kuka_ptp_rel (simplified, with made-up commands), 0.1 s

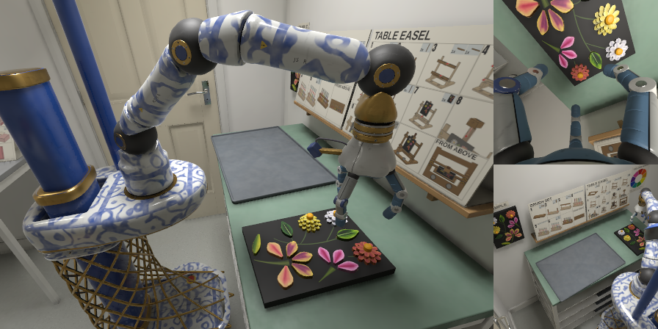R joints 42 45 9 60 -7 76 -61, 529 -353 158, 1 -1 -100, 89 47 0, 94, tips 0 -55 147, 47 27 147, -47 27 147. Torso joints 528. Base. Camera 260 -673 470, 14 86 -49, 98 -20 -6

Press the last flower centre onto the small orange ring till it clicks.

PTP_REL {A1 3.61, A2 -3.69, A3 3.19, A4 6.83, A5 -1.43, A6 -2.77, A7 -5.79}
GRIP(100.4)
